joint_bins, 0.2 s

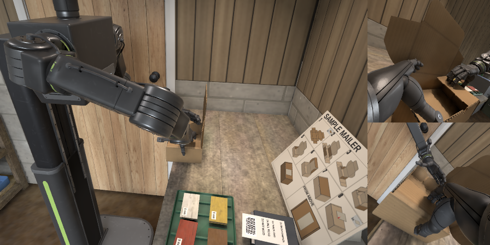R joints 79 14 -128 95 -20 -7 93, 392 99 893, 7 25 -97, 6 96 26, 63, tips 13 2 105, 17 77 105, 4 77 105, -10 77 102, -23 78 91. L joints -17 34 5 82 129 -65 -42, 366 266 907, -2 -95 -31, -97 10 -22, 81, tips 13 31 89, 18 -110 90, 3 -111 91, -10 -111 88, -24 -99 76. Torso joints 846. Base. Camera 465 -686 1440, -9 87 -48, 99 11 2

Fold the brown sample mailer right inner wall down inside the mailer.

127 128 130 126 127 131 127 200 128 128 128 128 128 128 128 128 128 128 128 128 128 128 128 128 128 128 128 128 128 128 255 129 128 128 128 128 128 128 128 128 128 128 128 128 127 128 128 128 128 128
